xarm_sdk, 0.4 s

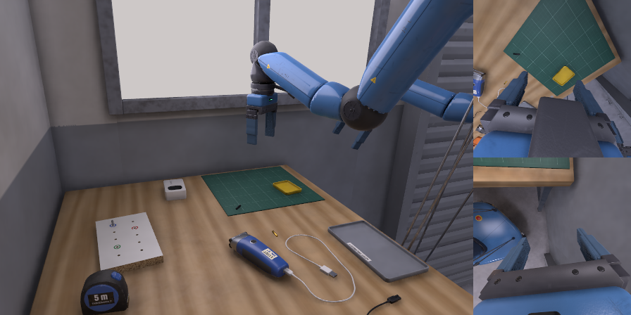R 379 -248 120, 38 11 -92, 81 -52 27, 94. L 537 79 175, 0 0 -100, 0 -100 0, 94. Base. Camera 87 896 432, 52 -79 -33, -83 -55 1
right.set_servo_cartesian([379.4, -247.7, 120.1, 163.5, -16.8, 62.4])
right.set_gripper_position(850)
left.set_servo_cartesian([537.0, 79.2, 175.2, -180.0, 0.1, 0.0])
left.set_gripper_position(850)
base.move(0.0, 0.0, 0.0)

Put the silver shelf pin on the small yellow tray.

right.set_servo_cartesian([379.6, -247.8, 84.3, 163.5, -16.8, 62.4])
left.set_servo_cartesian([536.8, 79.9, 138.5, -180.0, 0.0, 0.0])
